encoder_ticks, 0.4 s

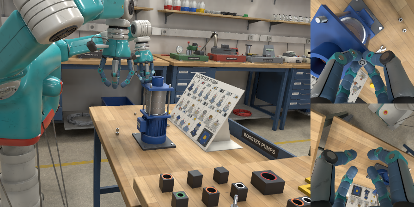R joints 119 74 -81 117 124 -93 -15, 360 -220 327, -1 0 -100, 11 99 0, 28, tips 0 -21 123, 21 0 123, 0 21 123, -20 0 123. L joints 96 50 -62 97 -82 94 -98, 488 132 268, 13 -10 -99, -97 -23 -10, 8, tips 0 10 123, 9 0 123, 0 -11 124, -12 0 122. Torso joints 350. Base. Camera 349 -1027 498, 16 95 -27, 99 -14 7
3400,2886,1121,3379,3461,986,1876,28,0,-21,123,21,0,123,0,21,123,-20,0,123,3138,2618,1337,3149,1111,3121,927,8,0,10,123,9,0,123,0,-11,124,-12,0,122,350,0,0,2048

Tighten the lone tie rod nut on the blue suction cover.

3400,2886,1121,3380,3461,987,1876,28,0,-21,123,21,0,123,0,21,123,-21,0,123,3141,2631,1333,3164,1111,3106,868,12,0,13,123,11,0,123,0,-14,124,-13,0,122,351,0,0,2048
